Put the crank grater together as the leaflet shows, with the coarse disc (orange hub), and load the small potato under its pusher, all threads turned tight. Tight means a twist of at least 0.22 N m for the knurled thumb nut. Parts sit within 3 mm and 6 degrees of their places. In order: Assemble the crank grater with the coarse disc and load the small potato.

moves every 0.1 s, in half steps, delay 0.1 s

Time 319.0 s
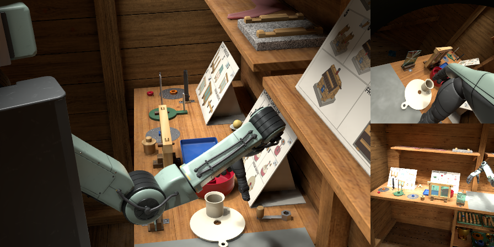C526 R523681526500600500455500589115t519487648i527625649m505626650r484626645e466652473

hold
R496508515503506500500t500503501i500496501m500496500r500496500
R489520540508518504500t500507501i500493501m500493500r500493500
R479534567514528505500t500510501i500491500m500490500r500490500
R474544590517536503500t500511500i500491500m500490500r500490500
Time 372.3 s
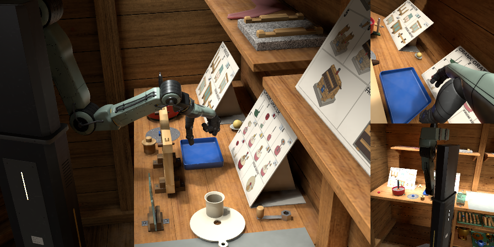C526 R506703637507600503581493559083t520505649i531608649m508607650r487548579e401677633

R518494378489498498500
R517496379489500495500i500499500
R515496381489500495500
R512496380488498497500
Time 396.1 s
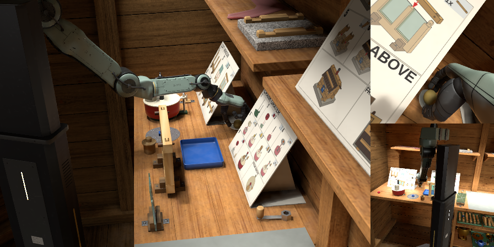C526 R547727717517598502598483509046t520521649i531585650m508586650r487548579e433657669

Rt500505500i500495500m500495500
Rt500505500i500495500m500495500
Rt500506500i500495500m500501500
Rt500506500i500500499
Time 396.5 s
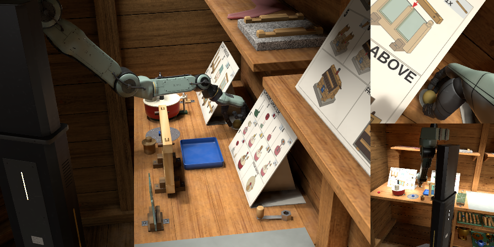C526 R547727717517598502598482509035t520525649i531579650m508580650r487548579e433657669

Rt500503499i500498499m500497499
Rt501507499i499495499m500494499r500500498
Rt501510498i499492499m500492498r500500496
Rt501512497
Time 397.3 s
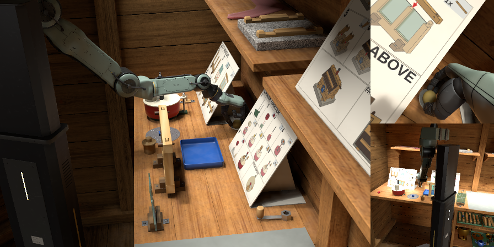C526 R546726717517598502598483509032t519528648i531577650m509579650r487549573e433657668

R500454500
R500456500r500501497
R500466500
R500482500r500501497
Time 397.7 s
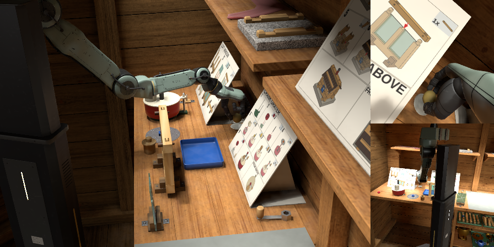C526 R547717716518598502598482509032t519528649i531577650m508579650r487550570e431658668

hold
hold
Rr500501499
R497498500
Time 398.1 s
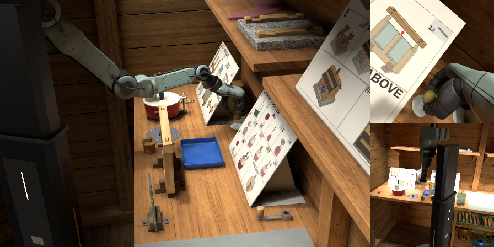C526 R547716716517598502598483509032t519528649i531577650m508579650r487551568e431658668

R480492497501498504500
R459484495501494512500
R438474493500488517500
R420468491500482520500
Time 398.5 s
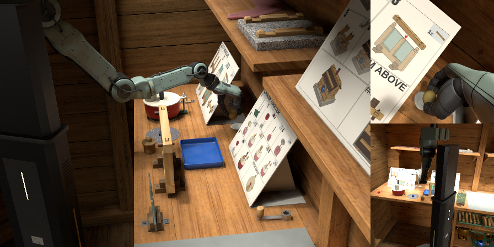C526 R540714716512599503598488512032t519528649i531577650m508579650r487551567e429661666

R403464496500474520500
R392458501498466521500
R387456507497458520500
R386456516496452515500
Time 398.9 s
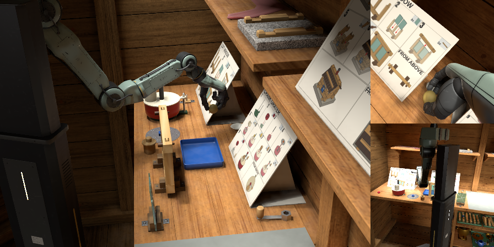C526 R518705716498600503594501534032t519528649i531577650m508579650r487551567e419667661

R385456526495446511500
R386454533495440506500
R388454539494434502500
R390454545496428498500
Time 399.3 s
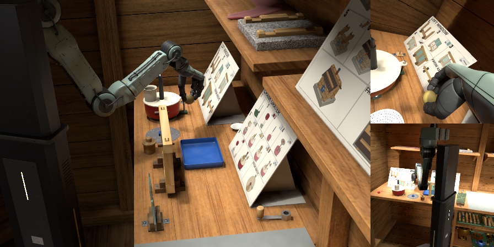C526 R492695721493600497572507570032t519528649i531577650m508579650r487551567e411671659

R391454551499426496500
R392454556501424494500
R395458563503420490500
R401464571507418490500
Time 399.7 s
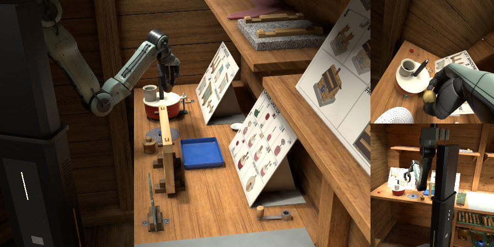C526 R468685733503600494523505597032t519528649i531577650m508579650r487551567e407672661

R409478583510422490500
R421492592509428489500
R444516587506444491500
R469536574504466492500
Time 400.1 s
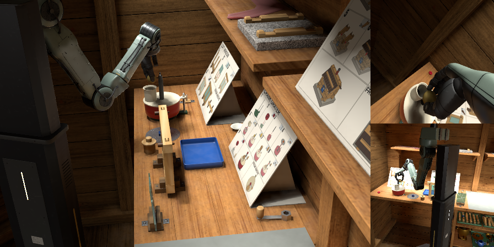C526 R450681752514599504467500594032t519528649i531577650m508579650r487551567e407670669

R487544544504484495500
R496540515
R500536500
R502530499t501511498
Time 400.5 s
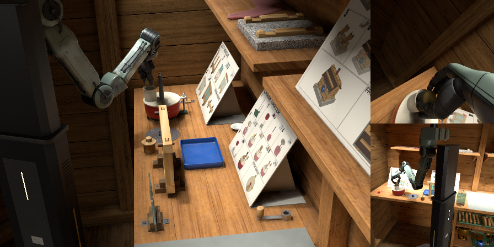C526 R448692760516598507457500590032t519528649i531577650m508579650r487551567e405670671

R500518500500500500500t501509499i499495499m500495499
R498508501
Rt501509498
hold
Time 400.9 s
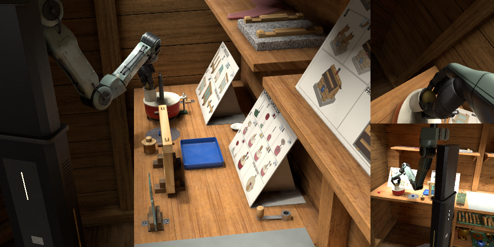C526 R448694760516598507457500590032t520527649i531577650m508579650r487551567e405670671

hold
hold
Rt500508499i499496499m500496499
Rt500503500i500498500m500498500
Rt500499500i500501500m500501500
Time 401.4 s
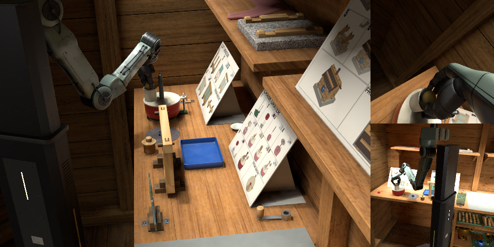C526 R448694760516598507457500590033t520527649i531578650m508579651r487551567e404670671

hold
R500498500i500501500
Rt500499500i500502500m500502500r500499501
Rt500496500i500508500m500507500r500498506
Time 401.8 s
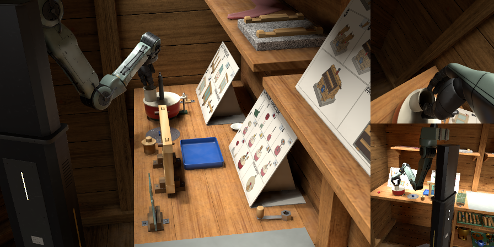C526 R448694760516598507457500590035t520526649i531579650m508581651r487551567e405670671

Rt500493500i500511500m500510500r500499507
Rt500493500i500510500m500509499r500500508
Rt500496500i500506500r500499506
Rt500499500r500498505
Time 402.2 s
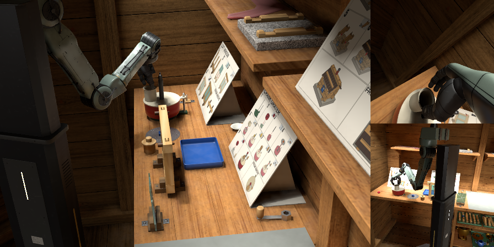C526 R448694760516598507457500590052t519519649i531590650m508590650r487550575e405670671

Rt500502500r500499503
hold
Rt500501500
R500498500
R500486500
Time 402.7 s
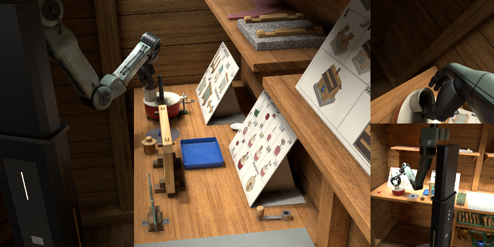C526 R448694760516598507457500590052t519521649i531592650m508592650r487549579e405670671

R500472497
R501456477500508503500
R505444452499520506500
R507464421499532508500
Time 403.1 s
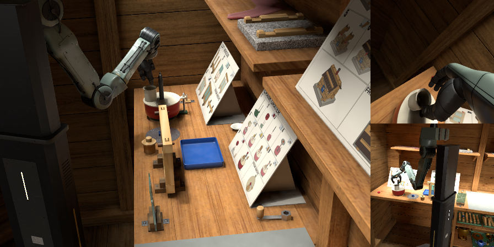C526 R448685755515599506464500593052t519521649i531592650m508592650r487549579e405670670

R510496394500540510500
R511518381500542510500
R512528380499542508500
R511534386497542507500
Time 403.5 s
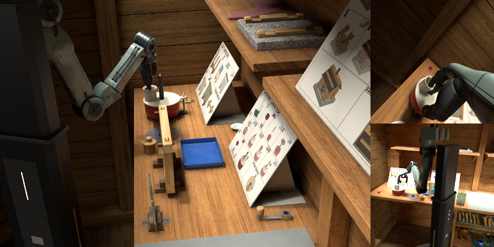C526 R450686733510599504490497599052t519521649i531592650m508592650r487549579e399675658

R511540386497540507500
R511542386497538507500
R510544384496536505500
R509544385498536504500
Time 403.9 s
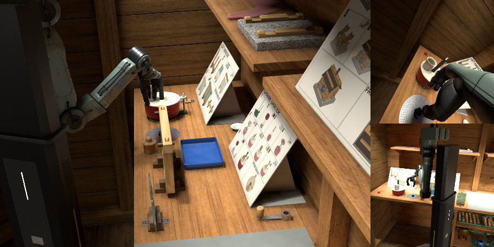C526 R452694708505600501521498598052t519521649i531592650m508592650r487549579e384679643

R505546388498536504500
R502548393498534504500
R498546398497534502500
R498536418497528502500
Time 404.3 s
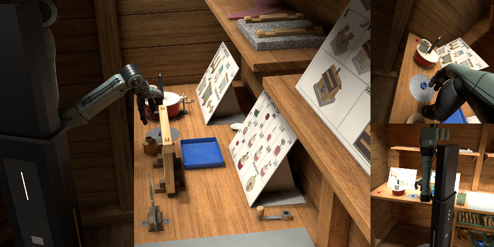C526 R453705681501600501549498587052t519521649i531592650m508592650r487549579e363679636

R496526444497518502500
R496516471498510501500
R497508490
hold
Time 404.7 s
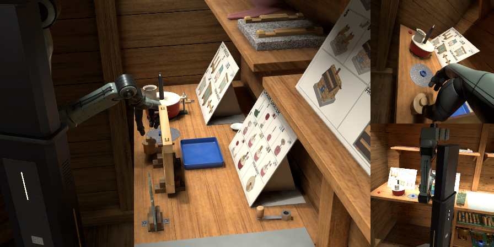C526 R452709673500600501556499583052t519521649i531592650m508592650r487549579e358678637

R500500500497500500500
hold
hold
R500512500t500501500i500498500m500499500
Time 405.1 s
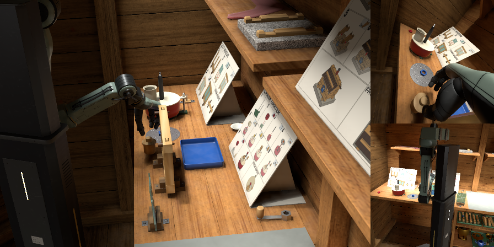C526 R452709673500600500556500583052t519521649i531592650m508592650r487549579e358678637

R500524500t500505500i500494500m500496500
R500532500m500495500
R500534500t500505500i500494500m500496500
R500528500t500504500i500494500m500496500
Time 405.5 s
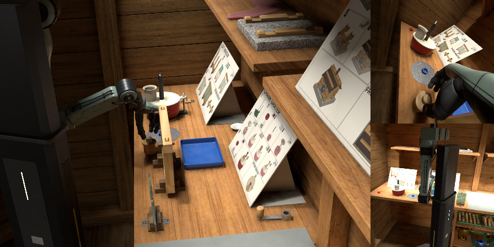C526 R452714673500600500556500583043t520525649i531586650m508588650r487549579e356678636

R500520500t500504500i500494500m500496500
R500514500t500504500i500494500m500496500
R500508500t500504500i500494500m500496500
R500504500t500505500i500494500m500496500
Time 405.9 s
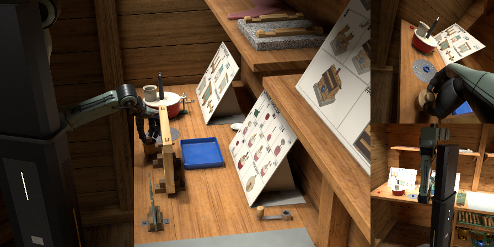C526 R452719673500600500556500583031t520530649i531578650m508582650r487549579e355677636

Rt500505500i500493500m500496500
Rt500505500i500493500m500496501
Rt500505500i500493500m500496501
Rt500500499i500498499m500495500
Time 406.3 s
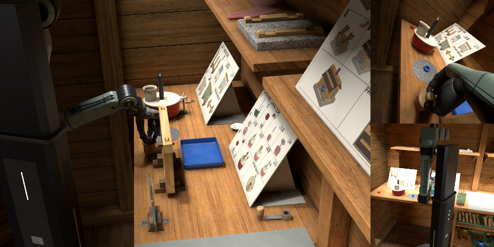C526 R452719673500600500556500583022t520534649i531572651m508578650r487549579e355677636

Rm500494500
Ri499500499m500494500
Rm500494500
Rt500504500i499498500m500499499
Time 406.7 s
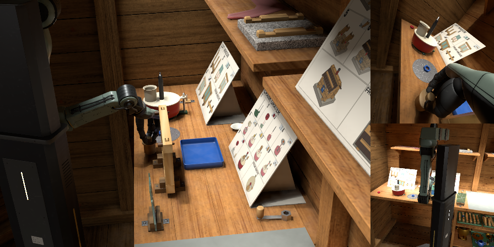C526 R452719673500600500556500583020t520532648i531571650m508571651r487549579e355677636

R500498500t501511498i499495498m500497497r500500498
R500490500t501515497i499493498m500495497r500500496
R500480500t501511497i499495498m500495498
R500466500t500511497i499494498r500500496
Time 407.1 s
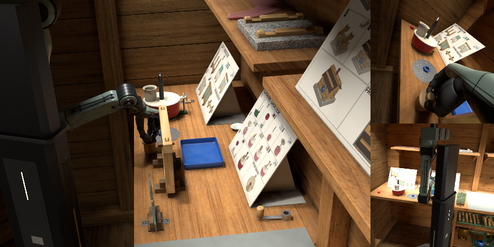C526 R452717673500600500556500583017t520535648i531570650m508571650r487549576e355678636

R500454500r500500497
R500458500t500512497i499493498m500494497r500500497
R500470500t501514497i499492498m500493497r500501497
R500484500t501515497m500492497r500501497
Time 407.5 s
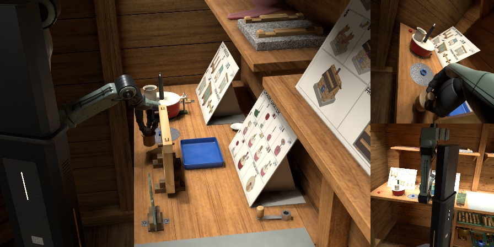C526 R452709673501600500556500583017t519535648i531570650m508571650r487549573e357678637

Rt501515496r500501497
R500500500501500502500i498492497r500501497
R500500500t502515496
hold
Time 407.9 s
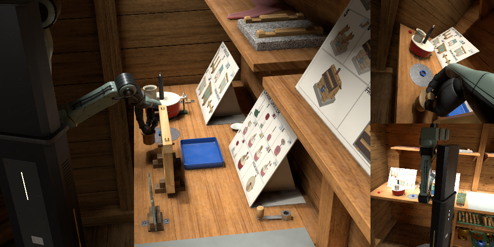C526 R452708673500600500556500583017t519535649i531569650m508571650r487550568e358678637

R498498504500498500500r500501499
R491490529498482501500
R480480554498464501500
R455476574498452501500
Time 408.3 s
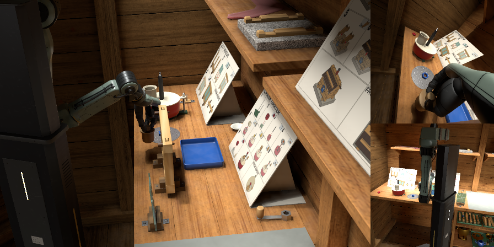C526 R451706677500600500548501588017t520535649i531569650m508571650r487551568e360678636

R430474587498444501500
R410476584498446501500
R402478573500452503500
R398482564501456502500
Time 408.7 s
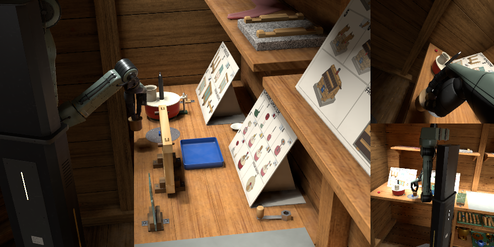C526 R432700697500600496507504600017t520535649i531569650m508571650r487551567e366679633

R397484559502458503500
R398484554504462505500
R397484549505466504500
R397486545505468504500
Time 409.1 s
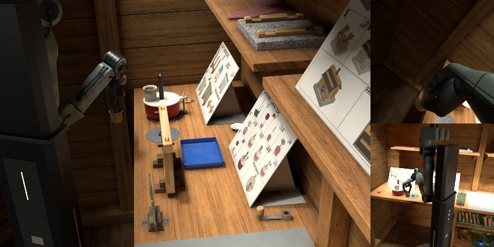C526 R409697709501600497478503597017t520535649i531569650m508571650r487551567e367679629

R398486544505468504500
R400486542504468505500
R400486540502470503500
R409488534502474503500
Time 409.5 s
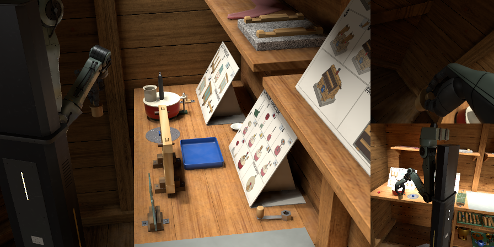C526 R387694719501600498455502589017t520535649i531569650m508571650r487551567e371679628

R430490526504480505500
R457492516502488503500
R480496507
hold
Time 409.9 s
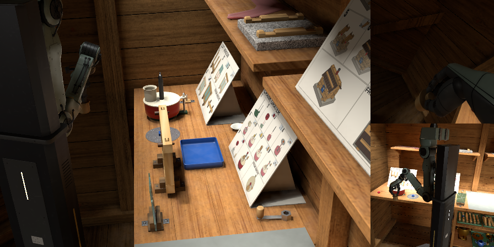C526 R377692723500600499446501584017t520535649i531569650m508571650r487551567e373679631

hold
R500500500501500502500
B500500496
B500500487
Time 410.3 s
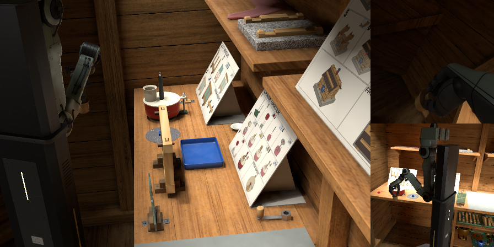C526 R377692723499600500446500584017t520535649i531569650m508571650r487551567e373679630

B500500476
R502500499 B500500466
B500500458
R502498499 B500500450
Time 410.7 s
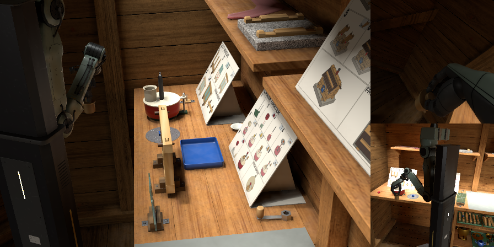C526 R385693722499600500454500589017t520535649i531569650m508571650r487551567e374679630

B500500444
B500500441
R503500500 B500500439
B500500438
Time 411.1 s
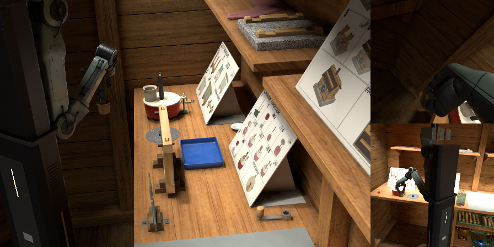C526 R403692717499600500470500595017t520535649i531569650m508571650r487551567e376679629

R500500500 B500500440
B500500444
B500500449
B500500456
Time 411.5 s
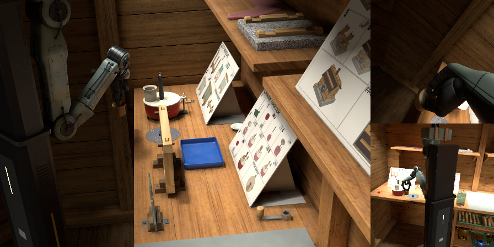C526 R420692710499600500487500599017t520535649i531569650m508571650r487551567e378679628

B500500465
R498500501 B500500474
B500500484
B501500492
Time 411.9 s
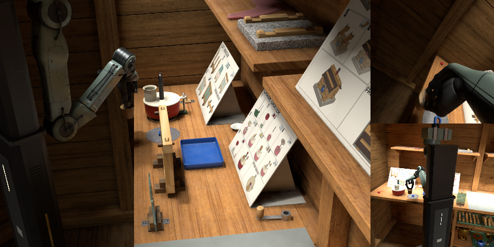C526 R429692704499600500498499600017t520535649i531569650m508571650r487551567e378679627

B507500490
B518500478
B529499463
B535499453
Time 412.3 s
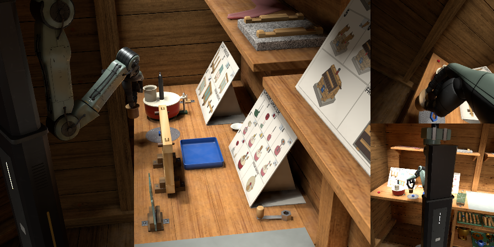C526 R436692704500600501503499600017t520535649i531569650m508571650r487551567e381679629

B538498451
B536499453
B529499462
B519499474
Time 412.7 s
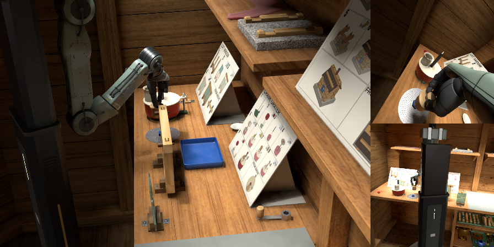C526 R464693703499600501518500598017t520535649i531569650m508571650r487551567e398679638

B509500489
R494498499
hold
R497498500
